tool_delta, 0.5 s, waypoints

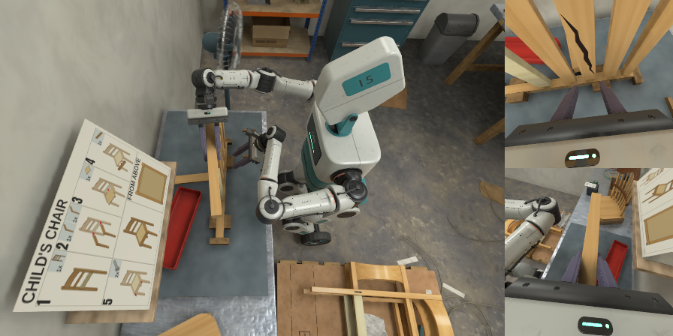R -108 776 458, 9 69 -71, -99 -1 -14, 32. L -38 1020 587, -63 78 0, -1 -1 100, 54. Base. Camera 1897, 3 88 47, 100 -4 0

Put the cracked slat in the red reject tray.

R500500500500500500469 L497503508501501501500 B500500500
